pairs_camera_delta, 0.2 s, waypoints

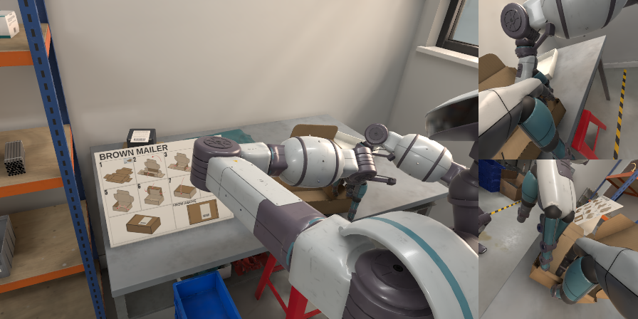R 393 125 1310, -6 86 51, -94 11 -31, 9, tips 21 36 153, 24 78 153, 9 54 85. L 396 154 1193, -5 86 51, -28 47 -83, 87, tips 21 13 152, 22 -133 151, 8 -54 93. Base. Camera 800, 6 -86 -51

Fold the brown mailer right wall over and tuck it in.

R: position x=-2 y=+1 z=+3 rotation rx=-0.2 ry=+0.0 rz=+0.0 grip=-8 thumb thumb_x=+1 thumb_y=+11 thumb_z=-3 index index_x=+0 index_y=-1 index_z=-1 middle middle_x=+0 middle_y=+0 middle_z=-3 | L: position x=-6 y=+19 z=+9 rotation rx=-6.1 ry=-1.9 rz=+1.5 grip=-15 thumb thumb_x=+0 thumb_y=+0 thumb_z=+0 index index_x=+1 index_y=+21 index_z=+6 middle middle_x=+0 middle_y=+0 middle_z=+0 | base forward=+0 left=+0 turn_left=+0.0
